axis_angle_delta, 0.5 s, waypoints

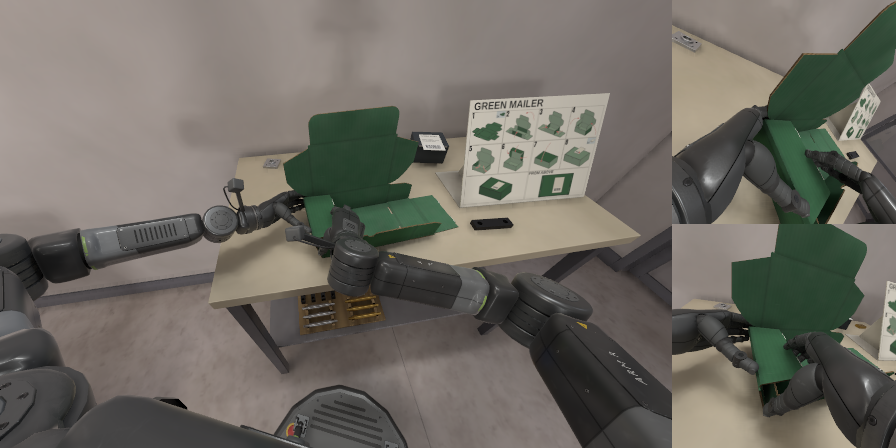R 453 127 947, 33 42 -85, 94 -11 31, 91, tips 15 -4 125, 23 105 124, 2 99 125, -12 95 121, -27 96 107. L 503 181 961, 16 -94 -29, -97 -20 10, 96, tips 15 26 115, 21 -120 116, 4 -121 116, -13 -121 113, -28 -116 94. Base. Head 13 45. Camera 89 20 1385, 66 16 -73, 23 -97 -1

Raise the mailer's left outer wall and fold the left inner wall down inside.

right position: 0.0 -0.1 -0.1; rotation: -0.29 0.89 0.35 2.0; gripper: 7.4; thumb: 0.0 0.3 0.0; index: -0.2 -0.8 0.2; middle: 0.2 -0.3 0.0; ring: 0.0 -0.1 0.0; little: 0.0 -0.1 0.0
left position: 0.6 -0.7 -0.1; rotation: 0.58 -0.34 0.74 5.8; gripper: 9.6; thumb: 0.0 0.0 0.0; index: 0.2 0.5 0.3; middle: 0.1 0.2 0.1; ring: 0.0 0.0 0.0; little: 0.0 -0.1 -0.1
base: 0.0 0.0 0.0
